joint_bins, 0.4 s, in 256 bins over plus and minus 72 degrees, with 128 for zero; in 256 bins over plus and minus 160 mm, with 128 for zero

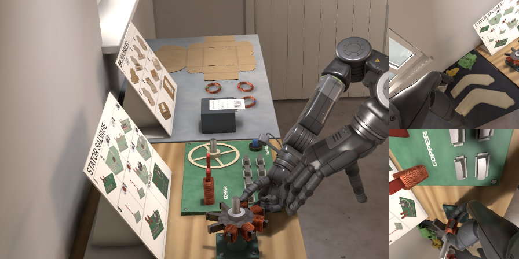R joints 122 47 -127 107 -122 15 45, 632 -119 80, 74 68 0, 0 1 -100, 30, tips 15 24 124, 23 69 125, 6 69 124, -10 42 56, -22 41 51. L joints 135 52 -76 91 -93 101 -141, 527 283 360, -1 0 -100, -100 0 1, 96, tips 15 12 123, 21 -106 124, 4 -106 125, -13 -107 122, -28 -104 102. Torso joints 142. Base. Camera 723 1145 939, 1 -89 -45, -100 1 -5

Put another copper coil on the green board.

130 138 127 131 146 128 105 40 128 128 128 128 128 128 128 128 128 128 129 127 128 128 128 129 128 128 128 128 129 128 255 128 128 128 128 128 128 128 128 128 128 128 128 128 128 128 126 128 128 128
